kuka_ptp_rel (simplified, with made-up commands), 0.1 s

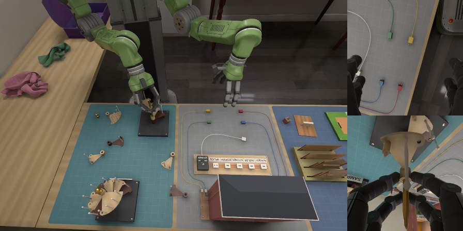R joints -34 -33 63 79 20 -93 -50, 476 27 150, 50 18 -85, -35 94 0, 12, tips 18 -13 146, 18 15 146, -18 6 146, -18 -6 146. L joints 30 -22 65 68 139 139 101, 438 349 139, 13 -16 -98, -99 -1 -13, 126, tips 18 74 147, 18 -74 147, -18 -74 147, -18 74 147. Torso joints 762. Base. Camera 901 72 734, -54 6 -84, 15 99 -3

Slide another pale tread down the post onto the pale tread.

R: PTP_REL {A1 -0.04, A2 0.44, A3 -1.35, A4 -0.70, A5 -0.88, A6 2.03, A7 -0.52}
R: GRIP(0.0)
